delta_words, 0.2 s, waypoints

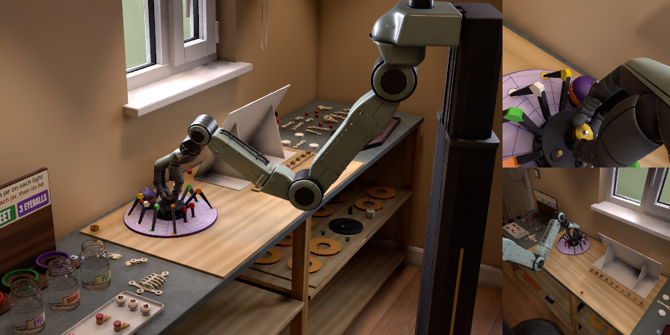R -242 894 2004, 0 100 0, -79 0 61, 14, tips 16 40 148, 32 71 149, 8 74 150, -14 51 68. Base. Camera 979, 0 37 93, 100 -1 0

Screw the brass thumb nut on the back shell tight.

R right 0 cw 9 close 14t513540481i495481492m499478489r500500500 B500500500
